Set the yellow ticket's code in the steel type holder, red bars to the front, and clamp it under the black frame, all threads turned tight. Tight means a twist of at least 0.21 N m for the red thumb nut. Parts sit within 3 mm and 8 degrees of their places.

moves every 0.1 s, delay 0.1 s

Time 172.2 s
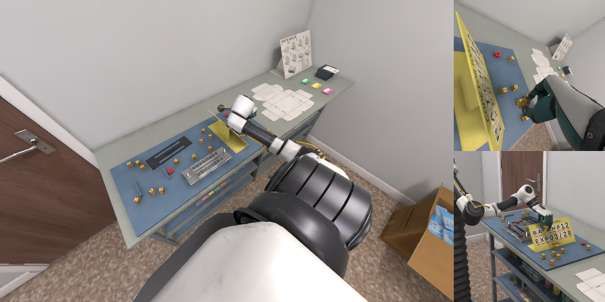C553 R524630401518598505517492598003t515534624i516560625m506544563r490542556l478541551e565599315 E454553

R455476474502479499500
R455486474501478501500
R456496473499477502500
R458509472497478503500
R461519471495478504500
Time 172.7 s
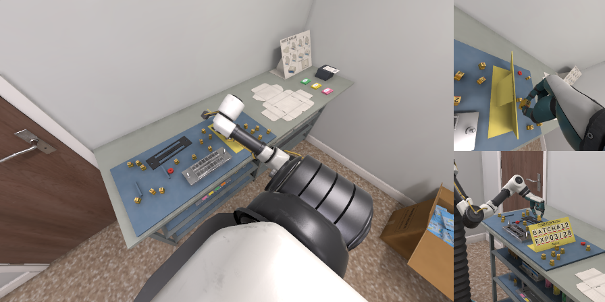C553 R503621389517598514482489598003t515534624i516560625m506545563r489543556l478542551e556608311 E454553

R465530469493480504500
R468535467492480504500
R469538465491481504500
R471536466492482505500
R476531471494486505500
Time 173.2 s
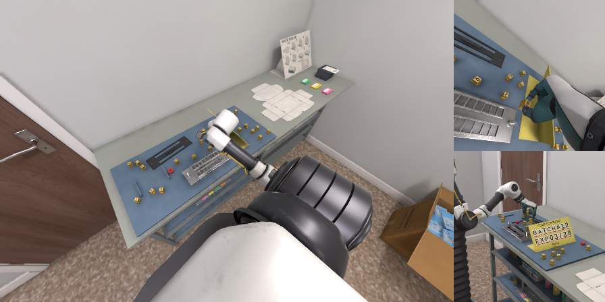C553 R487633376508599508453496588003t515534624i516560625m506545563r489543556l478542551e549617299 E454553

R482525477496490505500
R488517484497493503500
R492510490498496502500
R496503495499498501500
hold
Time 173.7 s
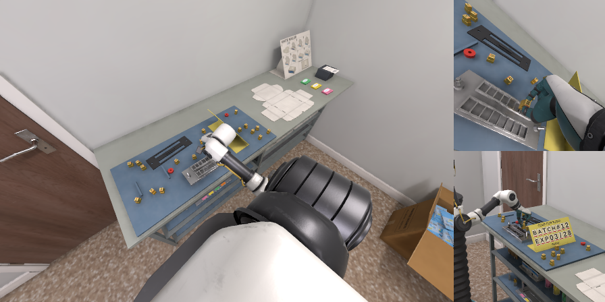C553 R478647364500600500437500578003t515534624i516560625m506545563r489543556l478542551e546622291 E454553

hold
R499499499
hold
hold
hold
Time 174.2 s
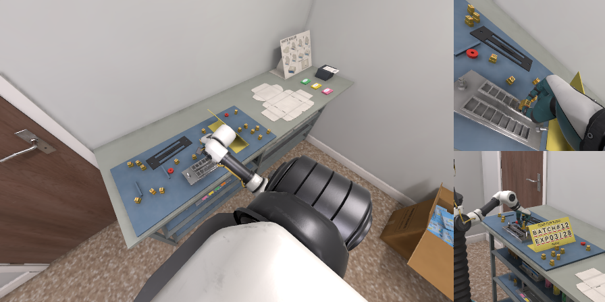C553 R477647364500600500436500577003t515534624i516560625m506545563r489543556l478542551e546622290 E454553

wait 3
R500500500500502500500
R500502500501504500500
R500505499
R500507499500502500500
R500507499
R499506500
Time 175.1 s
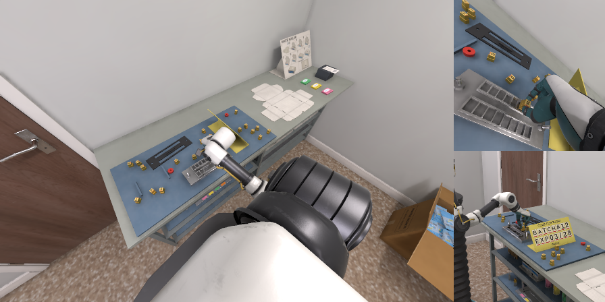C553 R478650364500600500440500580003t515534624i516560625m506545563r489543556l478542551e545623288 E454553

R499505499
R499503499
R499501499
hold
hold
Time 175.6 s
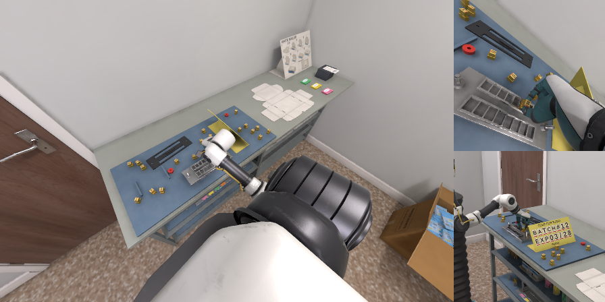C553 R478652364500600500440500580003t515534624i516560625m506545563r489543556l478542551e545623287 E454553

hold
R500500500
R500501500t502509497i502491497
R499502499t500503499i500497499
Rt500499500i500501500
Rt500497500i499503500
Rt500495500i500505500
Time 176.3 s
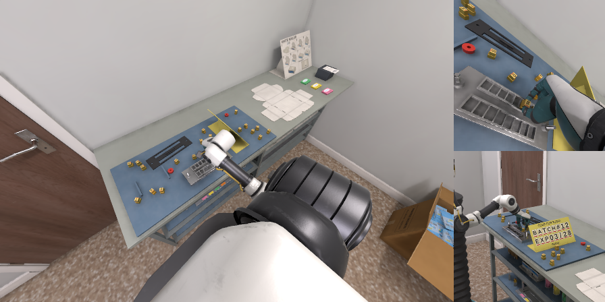C553 R478653364500600500440500580004t515533624i516561625m506545563r489543556l478542551e545623287 E454553

R500494499t500493500i499506500m500498503r500500503l501498504
R500489499t500495500i500504500m500497505r500499504l500499503
R498484500501503500500m500500506r501498507l501498506
R496483500500507500500m500500504r500499504l500499503
R492487500500515500500m500500503r500500504l500500502
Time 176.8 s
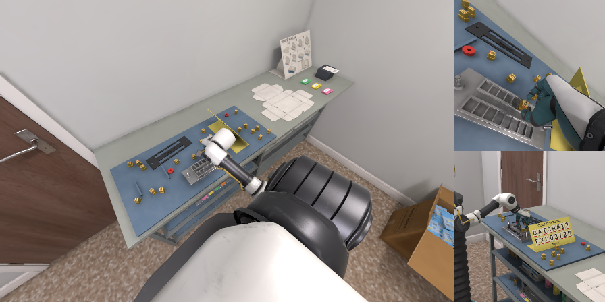C553 R478650364500600501440499580014t515526624i515567625m506543567r490541560l478540554e545623288 E454553

R489493500500523500500m500500502r500500502l500500502
R485497500500532500500m500500502r500500502
R482499501500539500500m500500502r500500502
R480499501500543499500m500500502r500500502l501500502
R479499501500544499500m500500502
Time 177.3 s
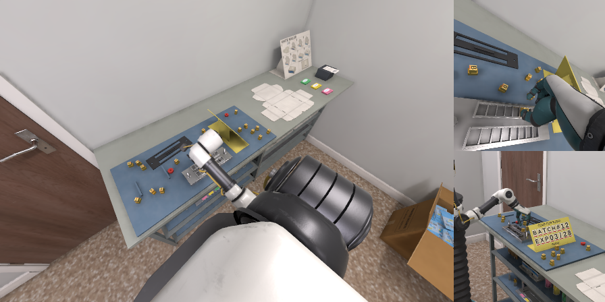C553 R473647364499600500471499596014t515526624i515568625m506543571r490541564l478539558e524626281 E454553

R480499501500544499500m500500502r500499501
R480499502500544499500m500501502
R480499502500544499500
R480498502500544499500
R482499501500542500500
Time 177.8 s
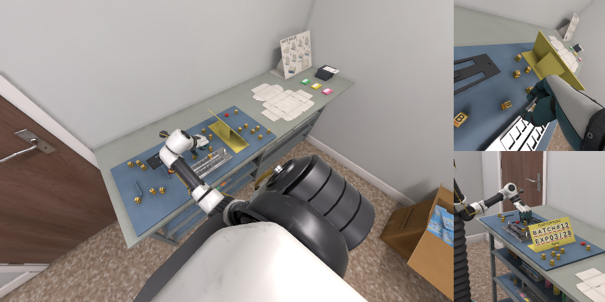C553 R464647366500600500542500591014t515526624i515568625m507543574r490540566l479539559e498620282 E454553

R483500500500539500500
R487507500500531500500
R490512500500524500500
R495514500500514500500
R498511499500507500500
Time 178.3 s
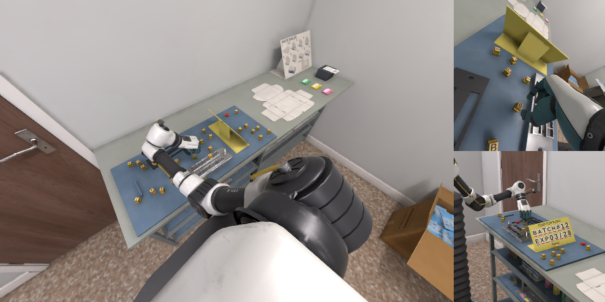C553 R456650366501600500589499546015t515526624i515568625m507544574r490540566l479539559e484610293 E454553

hold
R500501498
R500499499
hold
hold
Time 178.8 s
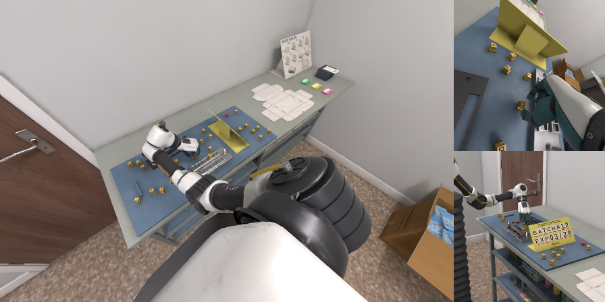C553 R456653366501600500591499541015t515526624i515567625m507544574r490540566l479539559e483609294 E454553

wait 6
R500498498
hold
hold
R501500499
R502502499500499501500
R503506499
R503508499t500505500i499495500
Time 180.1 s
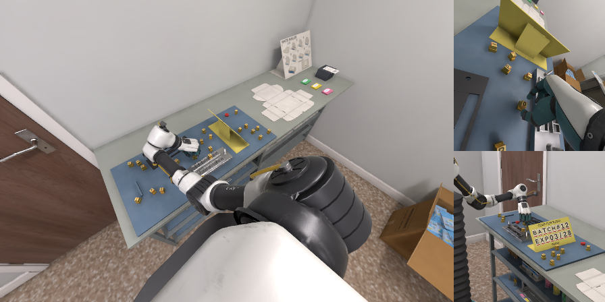C553 R456654366500600500591500542015t515526624i515567625m507544574r490540566l479539559e484609294 E454553

R501508499
R500507499i500495500
R500504499t500504500i501494500
R500502499t500504500i501495500
Rt500504500i501495500
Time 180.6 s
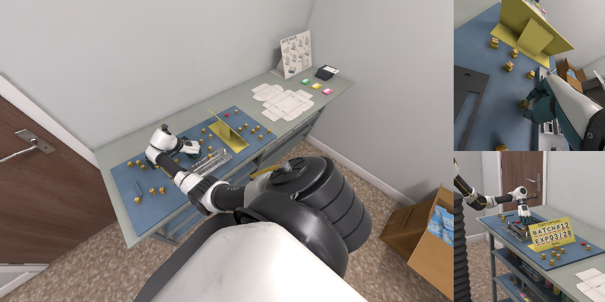C553 R457658367500600500591500542006t515531624i516561626m507544574r490540566l479539559e485610294 E454553

Rt500502499i500497499
Rt501507498i501492497m500500498r500500498l500500499
Rt502511496i502488495m500500497r500500497l500500497
Rt501513496i502488495m500500497l501500497
Ri502488496m500500497r500500497
R500493498501499500500m500500497r500500497l501501498
R501487498500498501500m500500497l500500498
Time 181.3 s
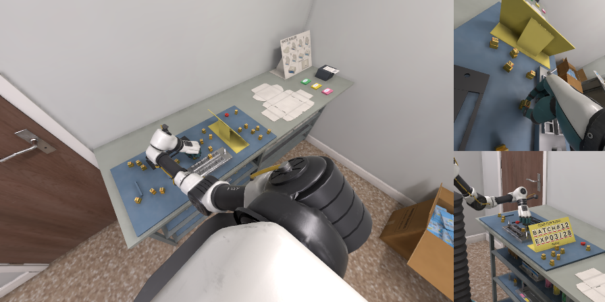C553 R457658367500600500591500542004t515533624i516559625m507544570r490540563l479540556e485610294 E454553

R504476496498492504500m500500497r500500497l500500498
R507469495496485507500m500500497l500500498
R512469491494474510500m500500497r500501497l500501498
R516475489492466511500
R518485487490459509500t502513496m500500497r500501498l500501498
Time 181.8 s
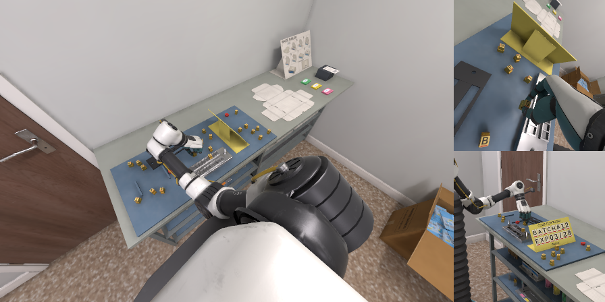C553 R459648364491599493577512562004t515533624i516559625m507544566r490540559l478540553e490614290 E454553

R518492487491456507500
R517497485494454504500
R517498484497454501500m500501499r500501499l500501499
R516498483502453500500
R516498482506454500500
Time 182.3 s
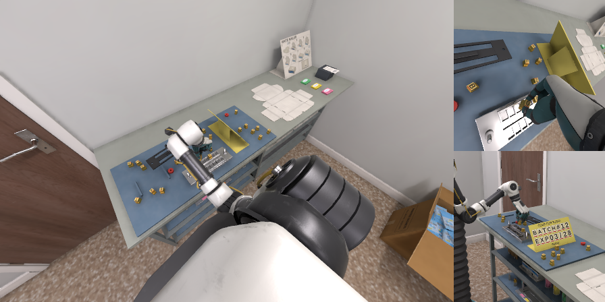C553 R468645357496597475515525596004t515533624i516559625m507545563r490541557l478542551e507623285 E454553

R517498481510455501500r499501499
R517498481513457503500
R516498484513462505500
R513498487511470506500
R508499491508480505500
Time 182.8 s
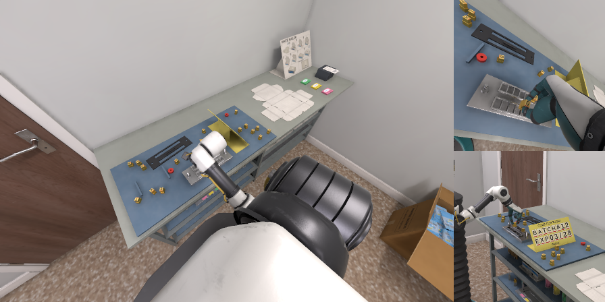C553 R476645350504600494449507586004t515533624i516559625m507545563r490542556l478542551e530627277 E454553

R503501494505489504500
R500504497502495502500
R499506499
R499506500
hold
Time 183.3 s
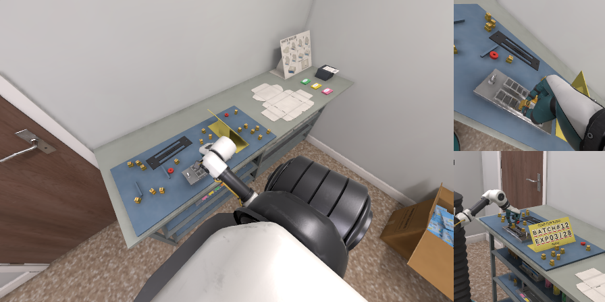C553 R477647348500600500436500577004t515533624i516559625m507545563r490542556l478542551e543626275 E454553

hold
hold
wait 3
R498499500
hold
hold
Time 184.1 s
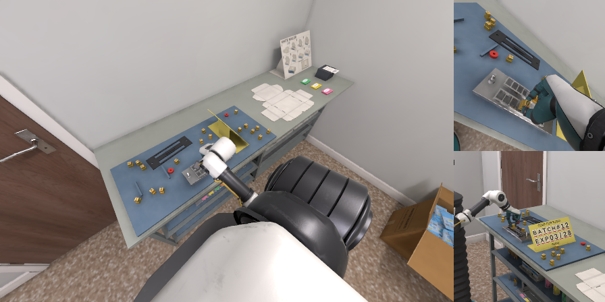C553 R477648349500600500436500577004t515533624i516559625m507545563r490542556l478542551e543626274 E454553

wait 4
R499500500500502500500
R498502501500504500500
R498505501501504500500
R498507500501503500500
R499508499
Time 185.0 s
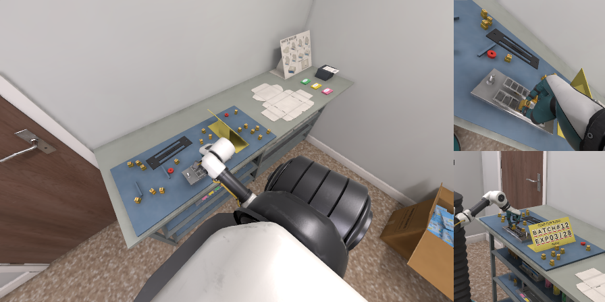C553 R477649349500600500439500579004t515533624i516559625m507545563r490542556l478542551e541626273 E454553

R500507499
R500504500
R499503500
hold
hold
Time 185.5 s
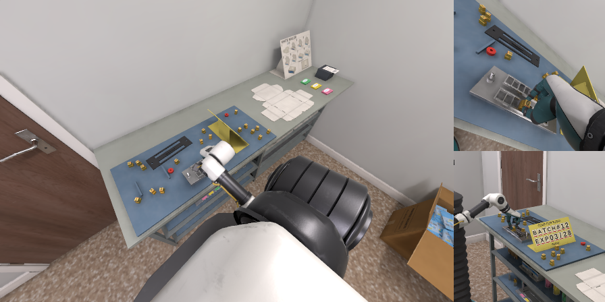C553 R477652349500600501440499580004t515533624i516559625m507545563r490542556l478542551e541626272 E454553

hold
R499500499
R499502499t502509497i501491497r500501500
R499503499t501503499i501497499r500501500
Rt500499500i500501500r500499500
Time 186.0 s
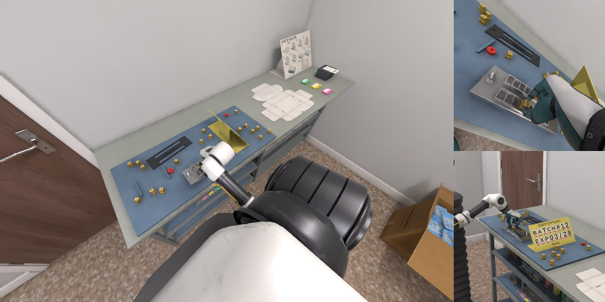C553 R477653349500600501440499580004t515533624i516559625m507545563r490542556l478542551e541626271 E454553

Rt500497500i500503500r500499500
R499498500t499495500i499505500
R499495500t500494500i499507500m500498503r500499504l501498502
R500490500t500497500m500499503l500499503
R502484499500501500500m500499508r500499507l500499504
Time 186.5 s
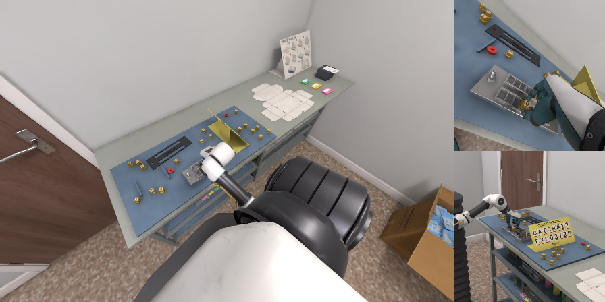C553 R477653349500600501440499580012t515527624i516564625m507545563r490541557l478542551e541626271 E454553

R506482498500504499500m500500505l500499503
R515486497501508499500r500500504l501498504
R524493496501512497500m499500502r500500502
R535498497502516496500m499500502r500500502l501499503
R542499500502520495500r500500502
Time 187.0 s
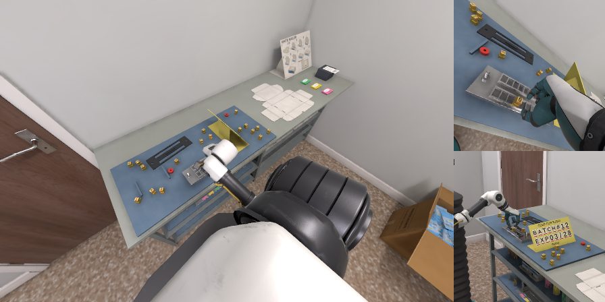C553 R481647349500600501446499584014t515526624i515568625m507544570r490540564l478539557e545625271 E454553

R547499505502523495500m500500502
R548499510502524494500m500500502l500500501
R548499516501524493500m500500502
R547499521501524493500
R548499527500524494500
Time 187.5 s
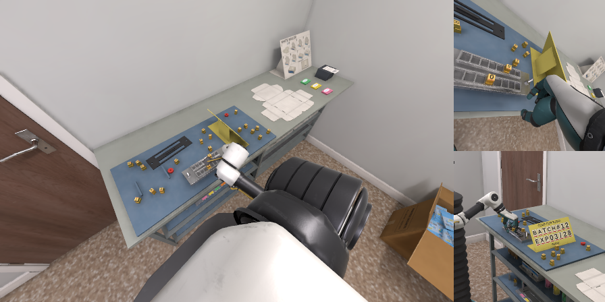C553 R505647352510599502482500598014t515526624i515568626m506543573r490540566l479539559e562619275 E454553

R548499532500524494500
R548499539499524494500
R547499544499524493500
R547499550499524493500
R547498554498524494500
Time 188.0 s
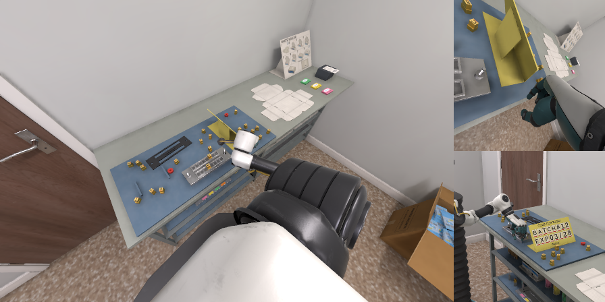C553 R528648368519598496521500598014t515526624i515568626m506543573r490540566l479539559e579601297 E454553

R546498559498523495500
R545498561498522495500
R539499556498519495500
R532500549498516496500
R526501543499514497500
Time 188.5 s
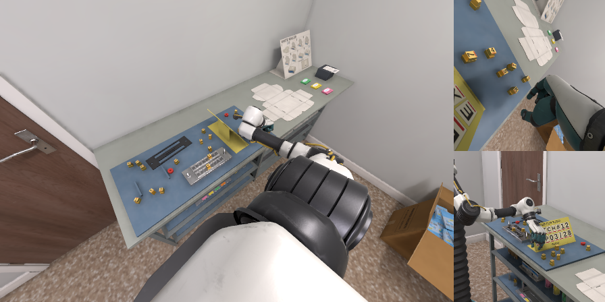C553 R551647395524596483556501583014t515526624i515568626m506543573r490540566l479539559e571597314 E454553

R522505537499511497500
R518510532499509497500
R513514524499506498500
R506513515
R501510507500501499500
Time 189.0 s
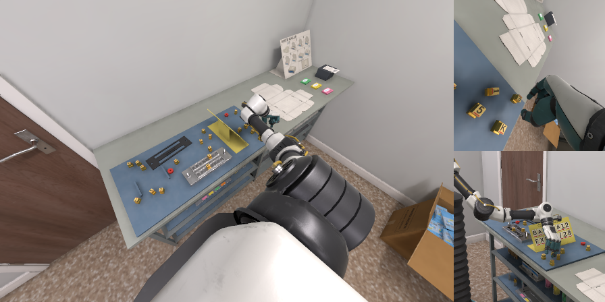C553 R562651412523594476571501571014t515526624i515568626m506543573r490540566l479539559e549598326 E454553

hold
R498501499
hold
hold
hold
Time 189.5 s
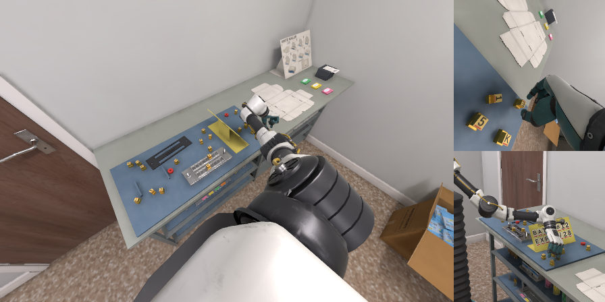C553 R563654414523594475572500570014t515526624i515568626m506543573r490540566l479539559e543597328 E454553

hold
hold
R500498497
R500497497
hold
hold
R500498498
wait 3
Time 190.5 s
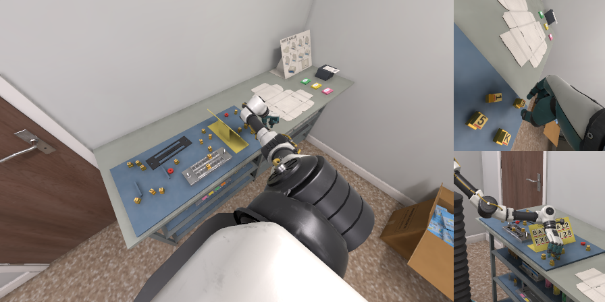C553 R563654414524594475571500570014t515526624i515568626m506543573r490540566l479539559e544598327 E454553

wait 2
R501499499
R502501500
R502504501
R501507500500499499500t500504500i500495500
R500508499
R499507498i500495500
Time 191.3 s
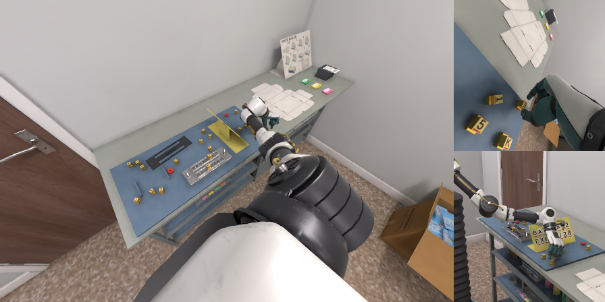C553 R564656415524594475571500570011t515528624i515566626m506543573r490540566l479539559e542597328 E454553

R499504498t500503501i500494500
Rt500503500i500494500
R500499498t500504500i501494500
Rt500501499i500498499
Rt500506499i501494498r500500499
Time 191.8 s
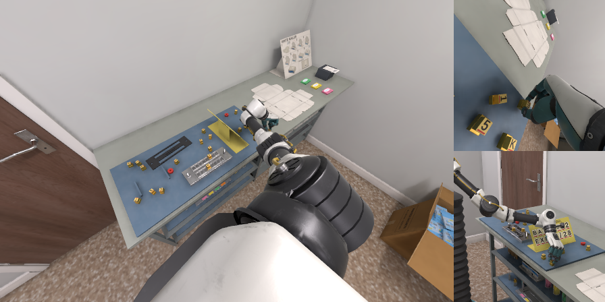C553 R564658415525594476571500571005t515531625i516559626m506543574r490540566l479539559e540598329 E454553

Rt501511497i502489496m500500497r500500497l501501498
Rt501514496i502487496
Rt502514496m500500497r500500497l501501497
R498495499500499501500m500500497r500500497
R495492500499496503500m500500497l500500498
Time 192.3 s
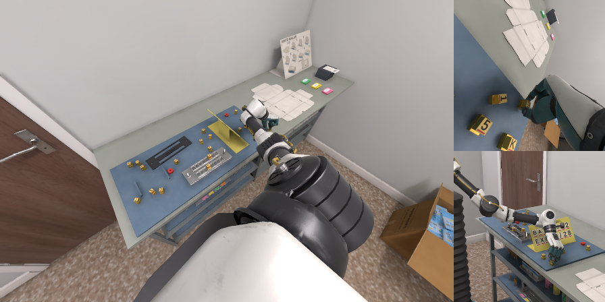C553 R564658415524594475571500571004t515532624i516558626m506543571r490540563l479540557e540598328 E454553

R489486502497492506500i502487495m500500497r500500497l500500498
R482480503495486508500
R473473504493480510500m500500497r500501497l500501498
R467469502491474511500
R462467499491470512500m500500497r500501497l500501498
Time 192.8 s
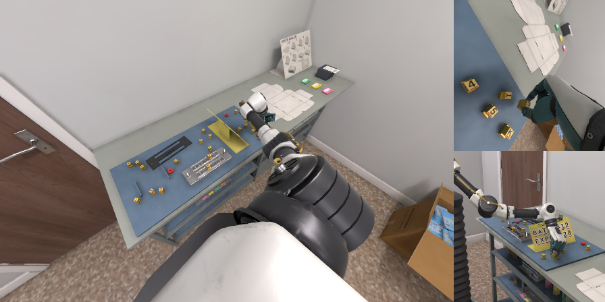C553 R556651416519594473554513583004t515532624i516558625m506544567r490541559l479540554e545597328 E454553

R460467496491468511500
R460468492492467510500m500501498r500501498l500501498
R460469489493466509500
R461469485493465508500
R462471481494465506500
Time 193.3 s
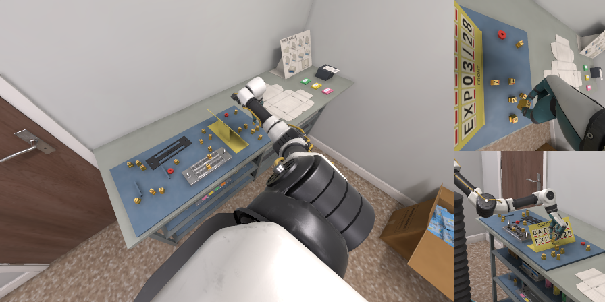C553 R537637414520593470500530595004t515532624i516558625m506545564r490542556l478542551e553592328 E454553

R463472478495464505500
R464473475495464505500
R466474472495463504500
R468476469496463503500
R471479466497463502500
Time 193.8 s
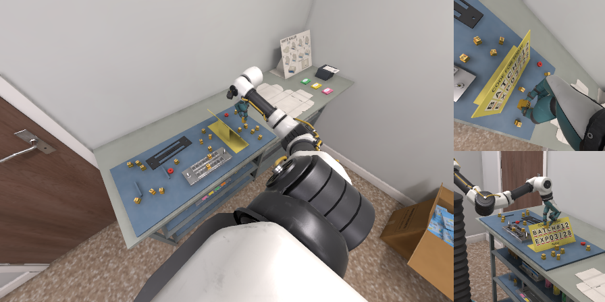C553 R520625403530593477445536575004t515532624i516558625m506545564r490542556l478542551e559588329 E454553

R472481464497463502500
R475486463497463502500
R476491462497463502500
R479498462498464502500
R479503460499463502500
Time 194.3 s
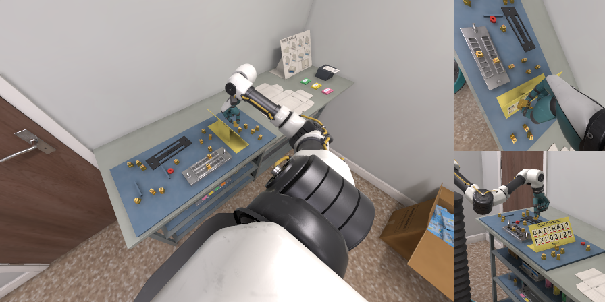C553 R508618387536593495411536528004t515532624i516558625m506545564r490542556l478542551e565584329 E454553

R480507459499464503500
R481508458499464504500
R483509457499464505500
R484508456499464506500
R485508453499464506500
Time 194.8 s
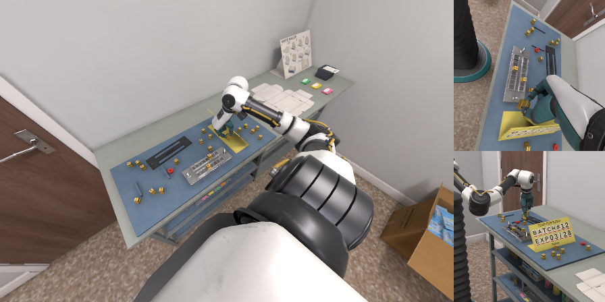C553 R499622368528595514409531472004t515532624i516558625m506545564r490542556l478542551e569584326 E454553

R486509452499465507500
R490511452499466507500
R493514454499466507500
R496519456499466507500
R499523457500466507500
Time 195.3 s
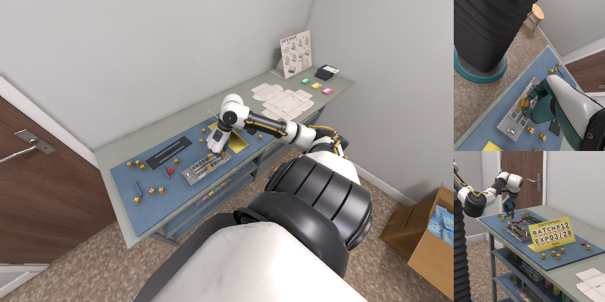C553 R494628346506597524438522425004t515532624i516558625m506545564r490542556l478542551e574585322 E454553

R502525458501467507500
R503525460501468508500
R504522464500471507500
R503517469500476507500
R502511478500483505500
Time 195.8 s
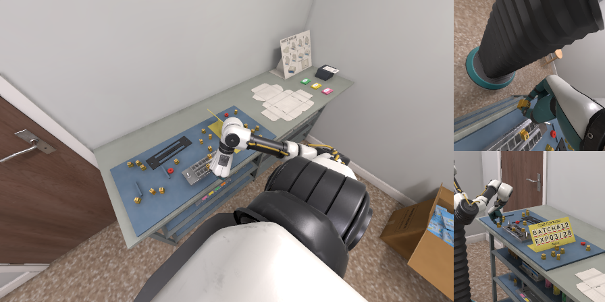C553 R494640328482596522481518404004t515532624i516558625m506545564r490542556l478542551e576594312 E454553

R501506486500490503500
R499503493500495501500
hold
hold
R499498500
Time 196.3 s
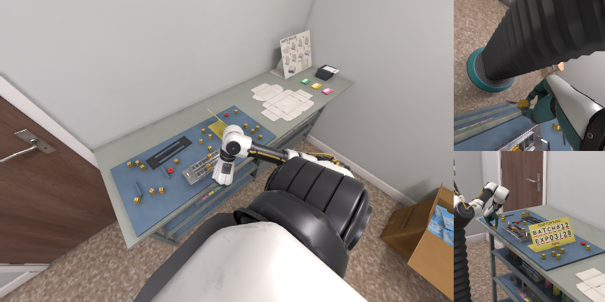C553 R495643323475595519493518402004t515532624i516558625m506545564r490542556l478542551e576598306 E454553

hold
hold
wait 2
R498499500
R497500501
hold
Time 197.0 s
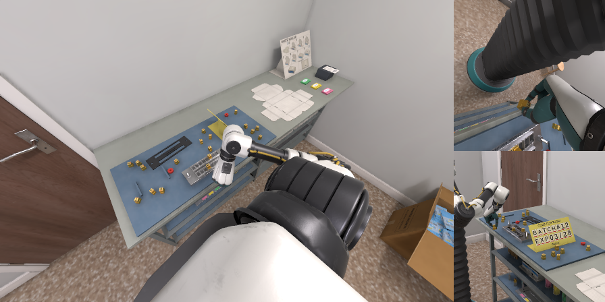C553 R495643323475595519493518402004t515532624i516558625m506545564r490542556l478542551e577597307 E454553

R498500500
hold
Rt502514496i502488496m500500499r499501499
hold
B500499503
B500495513
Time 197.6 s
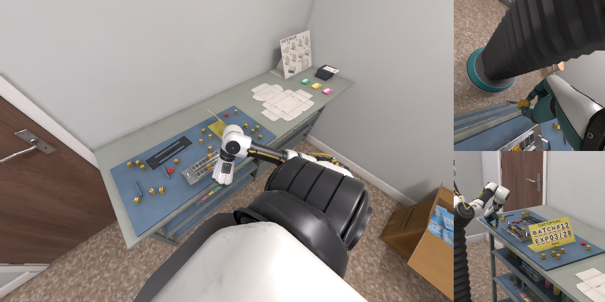C553 R495643323475595519493518402004t515533624i516558626m506545563r490543556l478542551e576598306 E454553

B500489528
B500484543
B500479555
B500475565
B500473572
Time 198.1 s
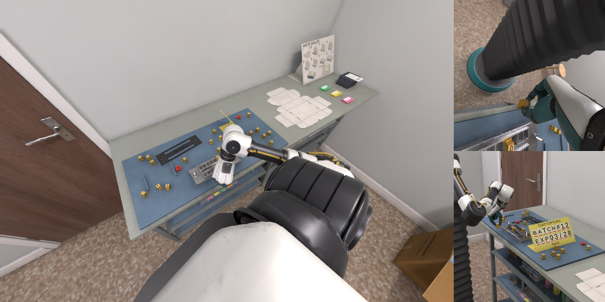C553 R495643324475595519493518402004t515533624i516558626m506545563r489543556l478542551e577598305 E454553

B501471576
B501471576
B501472574
B500475569
B500478559
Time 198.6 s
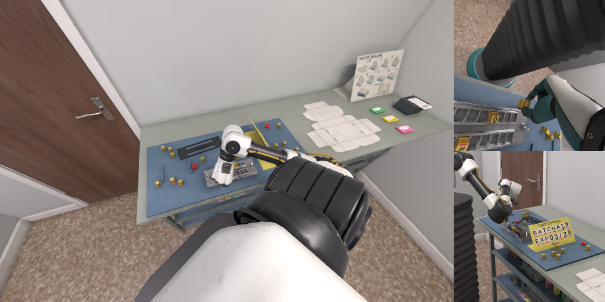C553 R495643323475595519493518402004t515533624i516558626m506545563r489543556l478542551e576598303 E454553

B500482548
B500487535
B500492520
hold
hold
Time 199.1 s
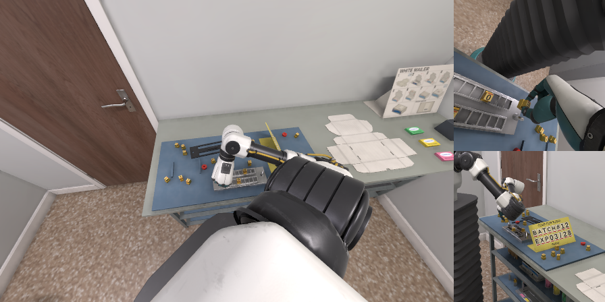C553 R494643322475595519493518402004t515533624i516558626m506545563r489543556l478542551e575599305 E454553

hold
hold
hold
hold
R501499502498497501500
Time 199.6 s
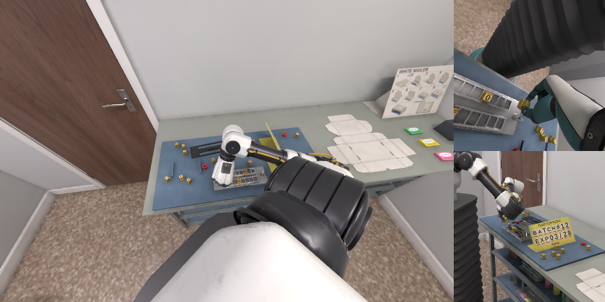C553 R495643323475595519493518402004t515533624i516558626m506545563r489543556l478542551e576598306 E454553

R503499504495494502500
R508499508491489504500
R510500511488486505500
R510503511489486505500
R507506508491489504500
